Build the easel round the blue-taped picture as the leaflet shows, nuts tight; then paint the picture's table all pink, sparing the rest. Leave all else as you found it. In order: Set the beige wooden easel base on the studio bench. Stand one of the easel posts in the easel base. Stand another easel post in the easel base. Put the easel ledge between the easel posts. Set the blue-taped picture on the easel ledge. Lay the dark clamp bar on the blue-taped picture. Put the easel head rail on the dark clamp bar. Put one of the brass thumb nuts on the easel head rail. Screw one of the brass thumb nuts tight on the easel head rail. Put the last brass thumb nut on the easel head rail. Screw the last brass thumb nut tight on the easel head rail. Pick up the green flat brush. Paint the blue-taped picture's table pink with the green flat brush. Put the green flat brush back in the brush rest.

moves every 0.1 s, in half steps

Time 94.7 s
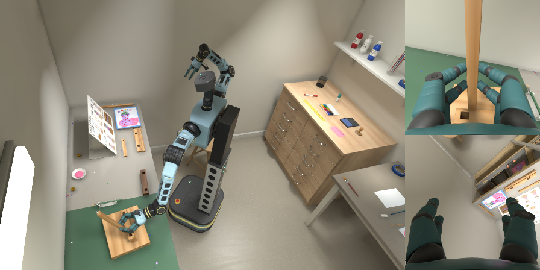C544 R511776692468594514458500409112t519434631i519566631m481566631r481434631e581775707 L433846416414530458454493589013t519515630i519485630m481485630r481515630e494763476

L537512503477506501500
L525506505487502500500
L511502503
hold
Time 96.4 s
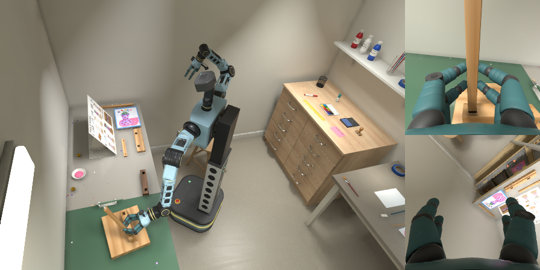C544 R511776693468594514458500409112t519434631i519566631m481566631r481434631e581775707 L437849416413526457456499590013t519514629i519485630m481485630r481514630e493767474

L505510503
L505510503
L505510503
L503512503
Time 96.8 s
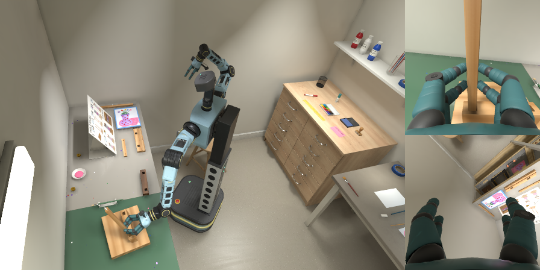C544 R511776693468594514458500409112t519434631i519566631m481566631r481434631e581775707 L437851416413526457456499590013t519514629i519485630m481485630r481515630e492768474

L505512503
L505516503
L504512501
L505512503
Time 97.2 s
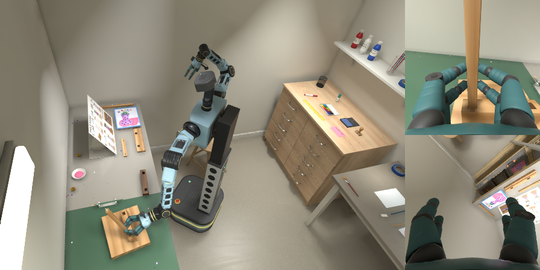C544 R511776692468594514458500409112t519434631i519566631m481566631r481434631e581775707 L438853417413526457456499590013t519514629i519485630m481485630r481515630e491770473

L507510502
L507510502
L507512502
L505514503
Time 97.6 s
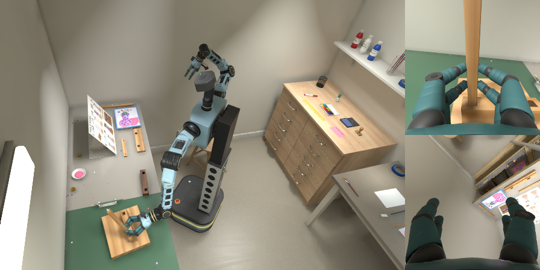C544 R511776693468594514458499409112t519434631i519566631m481566631r481434631e581775707 L438855417413526457456499590013t519514629i519485630m481485630r481515630e491772473

L505514503
L507512502
L507512502
L507512502500502500500
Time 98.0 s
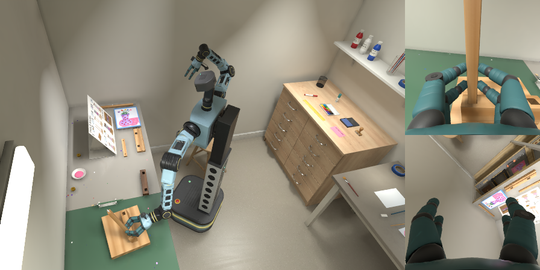C544 R511776693468594514458499409112t519434631i519566631m481566631r481434631e581775707 L439857417413525457456499590013t519514629i519485630m481485630r481515630e490774473

L507516502
L507516502
L508516504
L508516504
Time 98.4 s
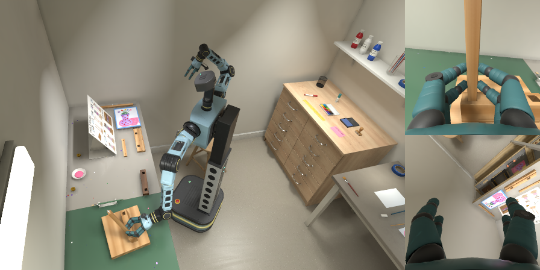C544 R511776693468594514458499409112t519434631i519566631m481566631r481434631e581775707 L439859418413525458456499590013t519515629i519485630m481485630r481515630e489776472

L509516503
L509516501
L507514502
L509516503
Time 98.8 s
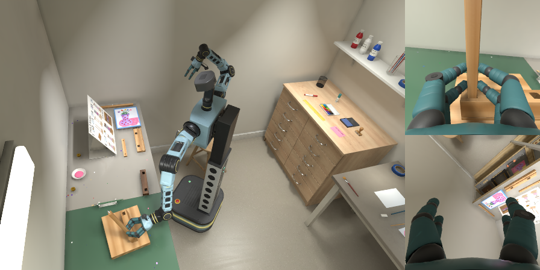C544 R511776693468594514458499409112t519434631i519566631m481566631r481434631e581775707 L439862418413525458456499590013t519515629i519485630m481485630r481515630e488778472

L509516503
L508516504
hold
hold
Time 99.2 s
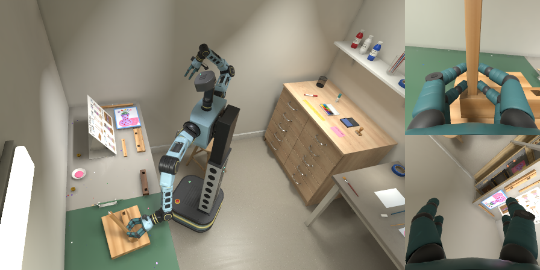C544 R511776693468594514458499409112t519434631i519566631m481566631r481434631e581775707 L440863418413525458456499590013t519515629i519485630m481485630r481515630e488780472

hold
hold
L502500499500500500500
hold
hold
hold
L502500499
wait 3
Lt500482492i500528485m500528485r500473485
Lt500495498i500509497m500509497r500491497
Lt500501500i500499500m500499500r500501500
